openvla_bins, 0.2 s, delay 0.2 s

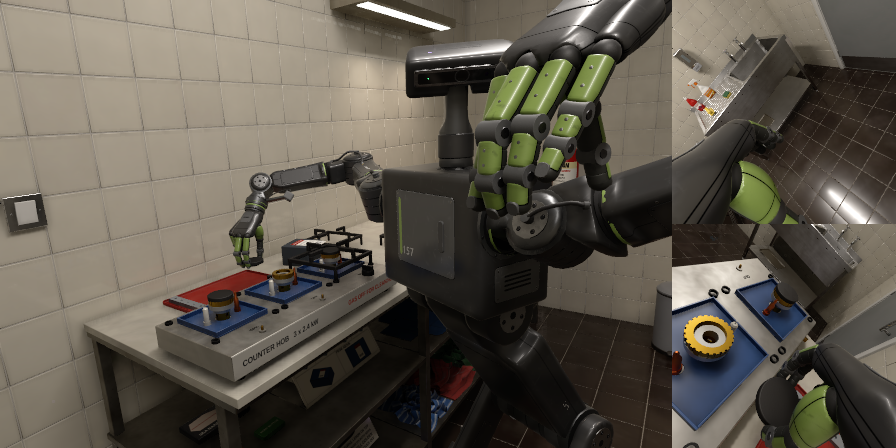R -237 101 1259, 6 97 22, -40 22 -89, 52, tips 15 12 125, 24 80 125, 6 80 125, -10 42 56, -22 42 51. L 149 -28 313, 6 98 21, 88 -15 44, 96, tips 15 12 123, 21 -106 124, 4 -106 125, -13 -107 122, -28 -104 102. Base. Camera 1350, -6 -98 -21

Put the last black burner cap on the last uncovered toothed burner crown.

146 126 111 127 102 124 101 128 128 128 128 128 128 128 128 128 128 128 128 128 128 128 128 128 128 128 128 128 255 128 128 128 128 128 128 128 128 128 128 128 128 128 128 128 128 128 128
